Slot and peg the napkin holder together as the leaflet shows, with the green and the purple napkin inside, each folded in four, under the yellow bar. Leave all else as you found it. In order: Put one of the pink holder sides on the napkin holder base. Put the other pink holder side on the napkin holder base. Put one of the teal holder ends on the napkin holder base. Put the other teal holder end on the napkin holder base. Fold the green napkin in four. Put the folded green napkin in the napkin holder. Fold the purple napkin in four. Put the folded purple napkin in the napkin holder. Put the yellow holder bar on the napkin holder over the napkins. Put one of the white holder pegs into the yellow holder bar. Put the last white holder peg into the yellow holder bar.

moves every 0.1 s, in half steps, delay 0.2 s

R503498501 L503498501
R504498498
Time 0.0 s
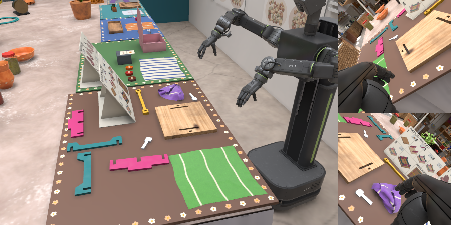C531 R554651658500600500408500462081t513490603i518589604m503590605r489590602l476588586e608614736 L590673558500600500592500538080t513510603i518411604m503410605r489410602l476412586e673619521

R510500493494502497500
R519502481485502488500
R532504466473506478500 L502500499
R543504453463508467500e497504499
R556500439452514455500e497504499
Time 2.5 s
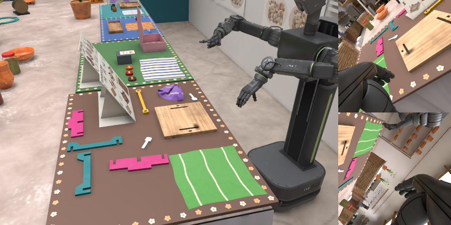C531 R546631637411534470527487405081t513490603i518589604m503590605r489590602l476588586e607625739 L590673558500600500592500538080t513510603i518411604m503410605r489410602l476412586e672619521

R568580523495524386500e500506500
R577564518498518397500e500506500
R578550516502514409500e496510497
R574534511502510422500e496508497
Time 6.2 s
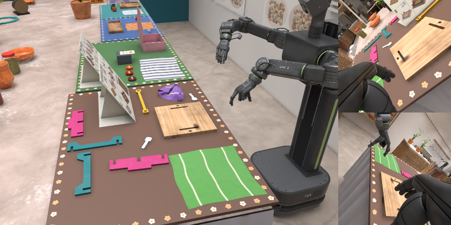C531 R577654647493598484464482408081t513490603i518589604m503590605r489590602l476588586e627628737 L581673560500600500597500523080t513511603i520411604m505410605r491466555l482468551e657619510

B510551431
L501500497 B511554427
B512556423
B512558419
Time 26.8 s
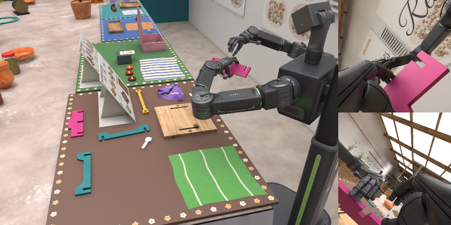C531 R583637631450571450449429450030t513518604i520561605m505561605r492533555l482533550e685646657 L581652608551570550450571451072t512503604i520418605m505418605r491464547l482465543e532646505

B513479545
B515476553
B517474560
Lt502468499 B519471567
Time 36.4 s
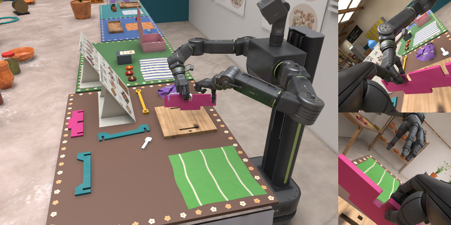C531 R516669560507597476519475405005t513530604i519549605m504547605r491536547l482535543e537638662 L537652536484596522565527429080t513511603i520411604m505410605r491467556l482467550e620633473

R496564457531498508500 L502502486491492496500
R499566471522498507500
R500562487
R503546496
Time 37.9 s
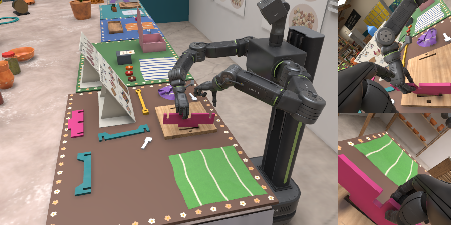C531 R514687550500600500521500402005t513530604i519549605m504547605r491536547l482535543e537638640 L537654531487598512572517433080t513511603i520411604m505410605r491467556l482467550e621631473

L502498504
Rt500514495
hold
R503500501499498498500
R503502501500494496500
R503504501498492492500
R502504499498492492500
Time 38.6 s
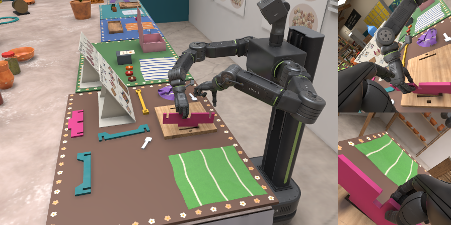C531 R514687550500600500522500402005t512530604i519549605m504547605r491536547l482535543e537638641 L537654531487598512572517433080t513511603i520411604m505410605r491467556l482467550e621631473

R502504499498492492500
R502504499498492492500
R503504501498492492500
R503502501496494493500
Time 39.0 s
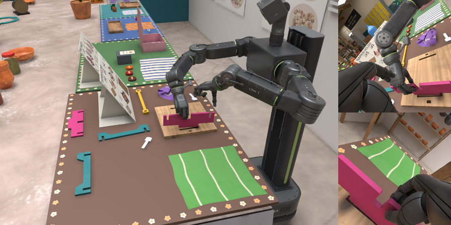C531 R515688550506600499527498404005t512530604i519549605m504547605r491536547l482535543e537641638 L537654531487598512572517433080t513511603i520411604m505410605r491467556l482467550e621631473

R501500502498496496500
hold
R504498503
R504498503
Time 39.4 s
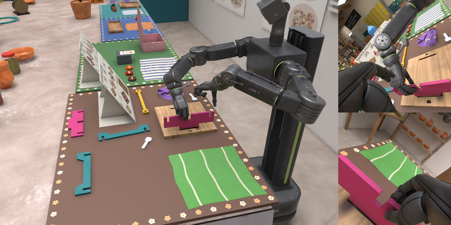C531 R515689550509600498530495405005t512530604i519549605m504547605r491536547l482535543e538642636 L537654531487598512572517433080t513511603i520411604m505410605r491467556l482467550e621631473

hold
hold
R502502504
R502508504
R502512504499500498500t499513496
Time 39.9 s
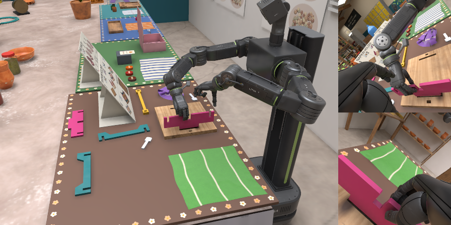C531 R515689550509600498530496405005t512530604i519549605m504547605r491536547l482535543e538642636 L537654531487598512572517433080t513511603i520411604m505410605r491467556l482467550e621631473

R502512504501502497500
R502512504
R502512504
R501512502t500515495
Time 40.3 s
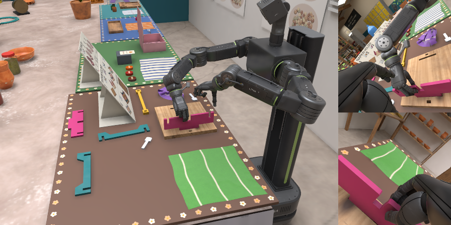C531 R515692550510599499529496405006t512530605i519548605m504547605r491536547l482535543e538644636 L537654531487598512572517433080t513511603i520411604m505410605r491467556l482467550e621631473

R501512502e503500496
R503512501
R502512504
R502512504
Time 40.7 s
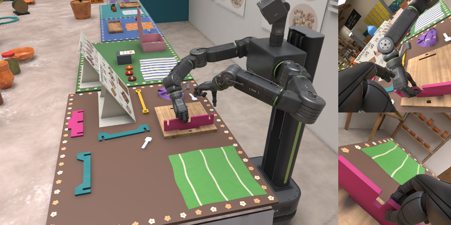C531 R515694550510599499529496405005t512530605i519548605m504547605r491536547l482535543e538644636 L537654531487598512572517433080t513511603i520411604m505410605r491467556l482467550e621631473

R502510504
hold
R502498504
hold
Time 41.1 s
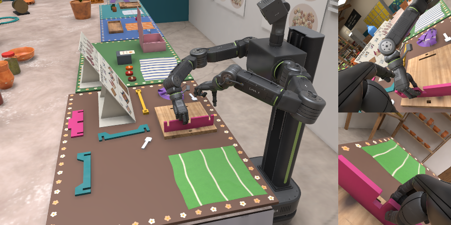C531 R515695550510599498529495404005t512530605i519548605m504547605r491536547l482535543e538645636 L537654531487598512572518433080t513511603i520411604m505410605r491467556l482467550e621631473

hold
hold
hold
hold
Rt500510497i500495498m500494497
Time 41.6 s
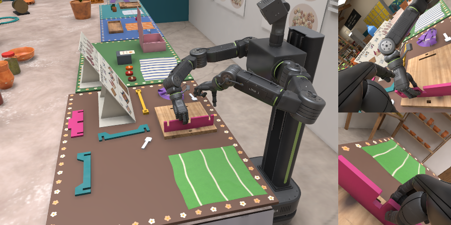C531 R515695550510599499529496404005t512530605i519548605m504547605r491536547l482535543e538645636 L537654531487598512572517433080t513511603i520411604m505410605r491467556l482467550e621631473

Rt500503499i500499499m500498499
Rt500499500i500501500m500501500
Rt500499500i499502500m500501500
Rt500498500i500502500m500502500
Rt500498500i500503500m500502500
Rt500494500i500506500m500507500r500500501l500500501
Rt501492500i500508501m500509500l500499503
Rt501494499i501506500m501507500r500498505l500498505
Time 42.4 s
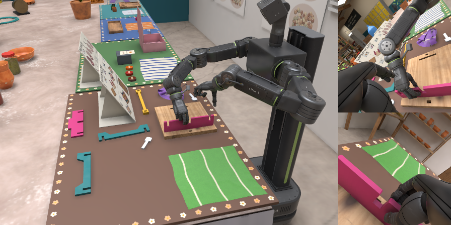C531 R515695550511599499529496404012t512526605i519552605m504550605r491536547l482535543e538645636 L537654531487598512572517433080t513511603i520411604m505410605r491467556l482467550e621631473

Rm501504500r500499503
Rl500500503
Rr500500502l501501502
R501492502l501500501
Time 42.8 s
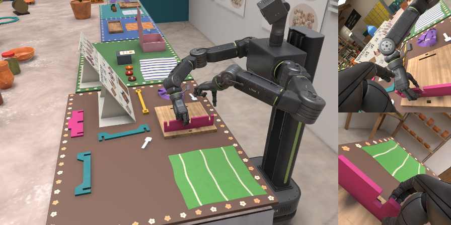C531 R515695550511599499529496404026t512520604i520559605m505558605r491534551l481533548e538645636 L537654531487598512572517433080t513511603i520411604m505410605r491467556l482467550e621631473

R501466502l501500501
R502436504r500500502l500500501
R503406514498502501500l500500501
R504392529496506502500r500500502e492442540 Le498498501
R504400563496516502500
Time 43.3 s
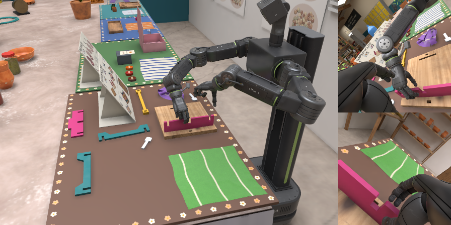C531 R515691550510599499529496404026t512520604i520559605m505559605r492534553l482533549e538643636 L537654531487598512572517433080t513511603i520411604m505410605r491467556l482467550e621631473

R504420595495524503500
R505442619495530503500
R506454628493534504500e518468651
R505460631495534503500e531468646
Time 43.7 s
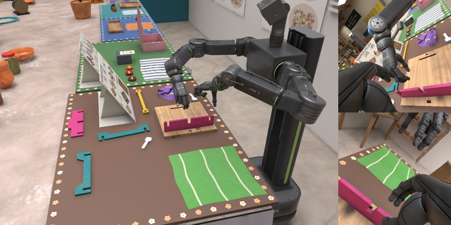C531 R515673561508600495519494402026t512520604i520559605m505559605r492534555l482533550e537632656 L537654531487598512572518433080t513511603i520411604m505410605r491467556l482467550e621631473

R506462632495534503500
R506464632495534503500
R506464632493536504500
R506464632493536504500
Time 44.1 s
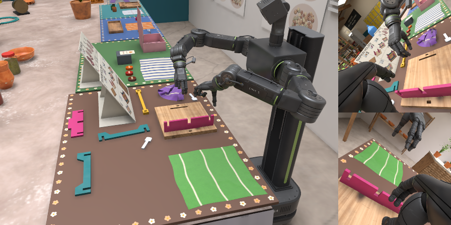C531 R515666580504599491502491400026t512520604i520559605m505559605r492534555l482533550e541627676 L537654531487598512572518433080t513511603i520411604m505410605r491467556l482467550e621631473

R505464631493534504500e578498611
R505464631495534503500e584498601
R506466623495532503500
R504472604496528502500
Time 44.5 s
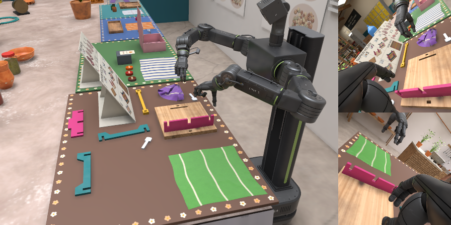C531 R516660603498599486481486403026t512520604i520559605m505559605r492534555l482533550e553626698 L537654531487598512572518433080t513511603i520411604m505410605r491467556l482467550e621631473

R503478580498520501500
R502486546500512500500
hold
R503498505500502500500
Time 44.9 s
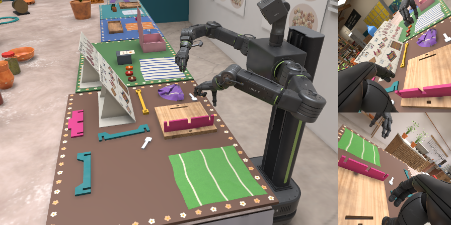C531 R516654623494598483464482409026t512520604i520559605m505559605r492534555l482533550e568628713 L537654531487598512572517433080t513511603i520411604m505410605r491467556l482467550e621631473

R503500501
hold
hold
B498503498
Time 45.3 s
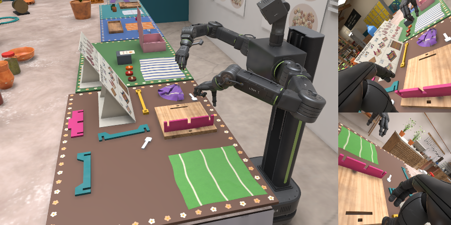C531 R516654624493598483462482409026t512520604i520559605m505559605r492534555l482533550e569628713 L537654531487598512572517433080t513511603i520411604m505410605r491467556l482467550e621631473

B496508494
R504498498 B493513490
B490518487
B487523483
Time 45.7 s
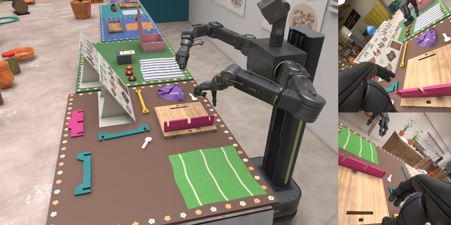C531 R518654624493598483461482410026t512520604i520559605m505559605r492534555l482533550e573628712 L537654531487599512571517432080t513511603i520411604m505410605r491467556l482467550e621631471

B485529479
B483533475
B480538472
B478542469
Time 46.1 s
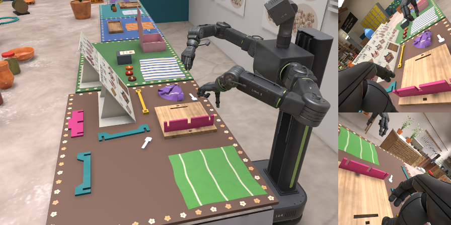C531 R526654622493598484457482411026t512520604i520559605m505559605r492534555l482533550e583628708 L541654528488598512568517429080t513511603i520411604m505410605r491467556l482467550e622631465

B476546466
B474550464
B472553461
B471556459
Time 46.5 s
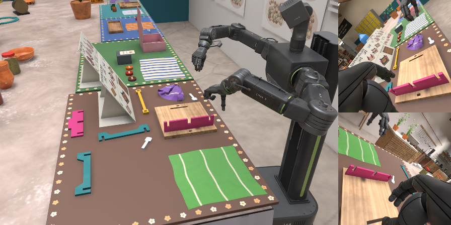C531 R540654617491598484449482416026t512520604i520559605m505559605r492534555l482533550e605628697 L547654522489598513562517423080t513511603i520411604m505410605r491467556l482467550e621631452

B470559457
B469562455
B468564453
B468566452
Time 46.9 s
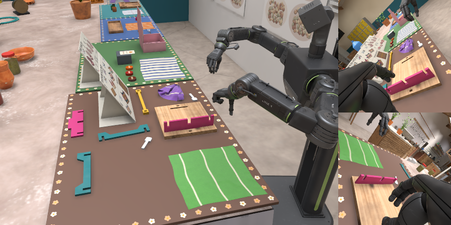C531 R559654608489598486439482422026t512520604i520559605m505559605r492534555l482533550e634628680 L555654513491598515552517416080t513511603i520411604m505410605r491467556l482467550e620631434

B467567451
B466567451
B466567451
B467567451
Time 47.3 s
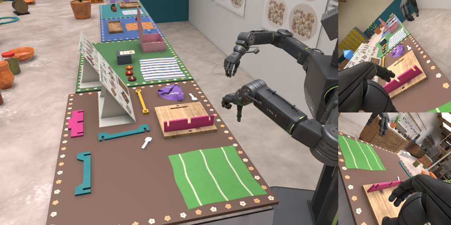C531 R582654593487598488428482433026t512520604i520559605m505559605r492534555l482533550e671628648 L562654500493598516538517409080t513511603i520411604m505410605r491467556l482467550e613631409

B467566452
B467565452
B468564453
B469562455
